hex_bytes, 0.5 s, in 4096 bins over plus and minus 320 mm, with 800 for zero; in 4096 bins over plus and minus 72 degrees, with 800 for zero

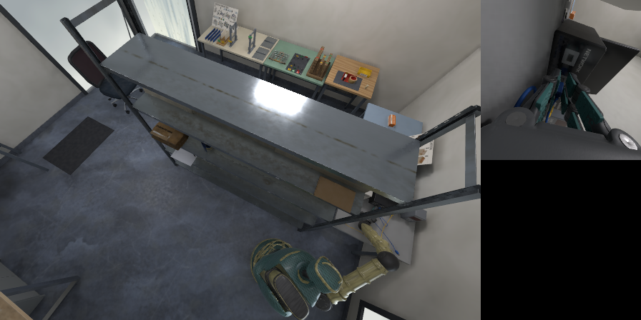R 1308 1740 294, 76 7 65, 4 -100 6, 13. Base. Camera 1776, 1 91 42, 100 -2 0

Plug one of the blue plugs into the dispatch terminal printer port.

80E80682A800800800FFF800800800
